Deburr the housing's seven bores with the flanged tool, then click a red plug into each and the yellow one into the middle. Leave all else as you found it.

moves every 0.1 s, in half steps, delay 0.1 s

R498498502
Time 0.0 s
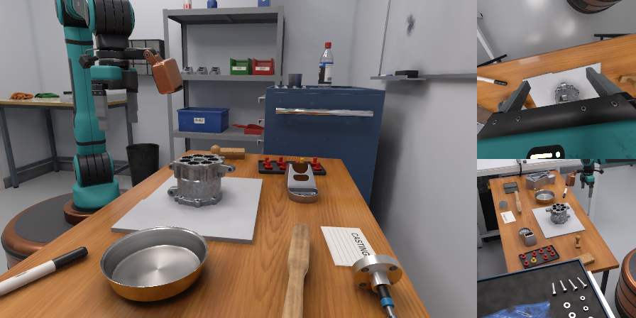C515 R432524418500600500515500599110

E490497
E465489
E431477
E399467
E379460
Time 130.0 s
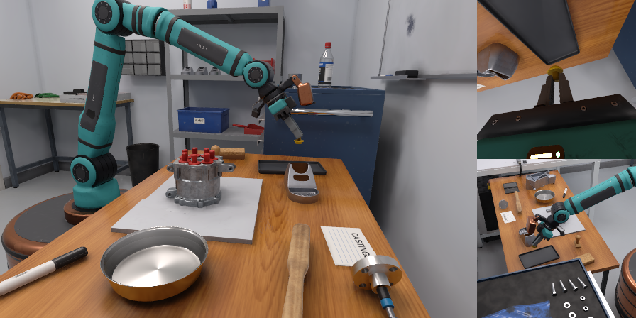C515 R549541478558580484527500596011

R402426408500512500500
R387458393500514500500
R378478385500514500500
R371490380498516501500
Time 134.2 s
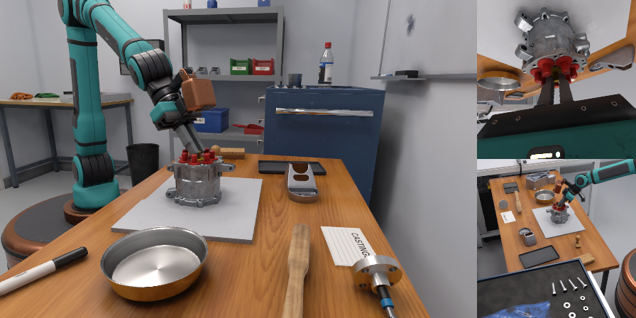C515 R478539411552579467554500584011

R499512503
R499502503
R498500504
hold
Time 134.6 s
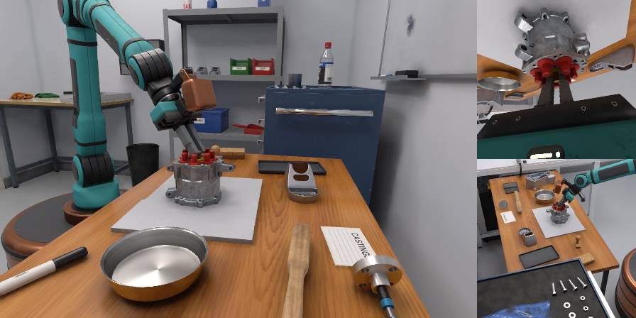C515 R479539411551579467554500584011

hold
hold
R498496501500500500500
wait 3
R498496504500500500510
R498496504500500500507
hold
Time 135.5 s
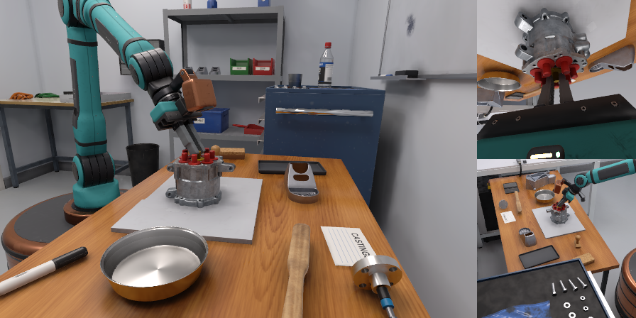C515 R478539411551580467554500584019

hold
R498494501
R498488501
R498476501501500502507
R496458505
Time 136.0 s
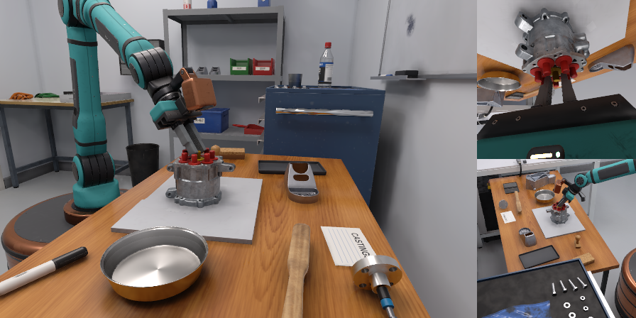C515 R478538411551580467554500584018

R488438510501500502532
R474422519
R461414525500500500540
R453416530500500500539
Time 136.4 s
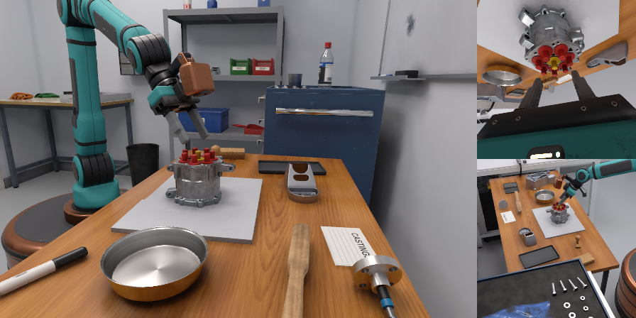C515 R476529413550580468554500584068

R451428531500500500532
R458446527
R471464521
hold
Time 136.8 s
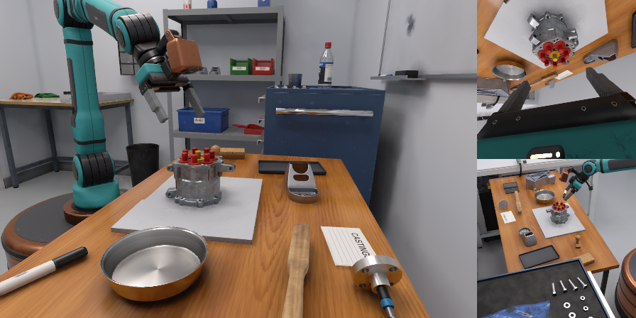C515 R469518417550580468554500584110

R493490507
hold
hold
hold
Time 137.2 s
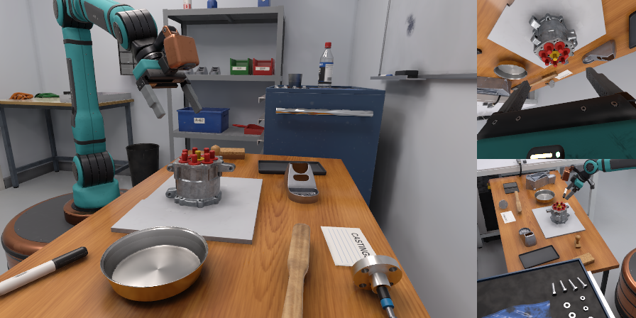C515 R468517418550580468554500584110

hold
hold
hold
hold
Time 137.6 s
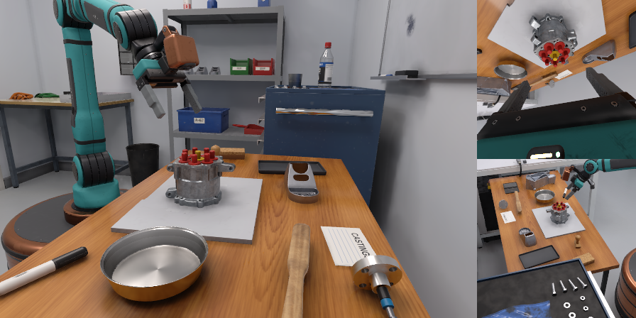C515 R468517418550580468554500584110

hold
hold
hold
hold
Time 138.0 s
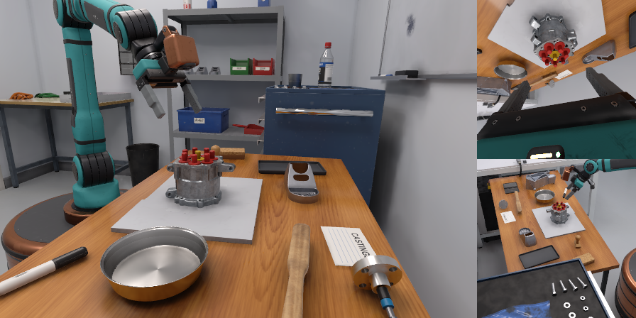C515 R468517418550580468554500584110

done
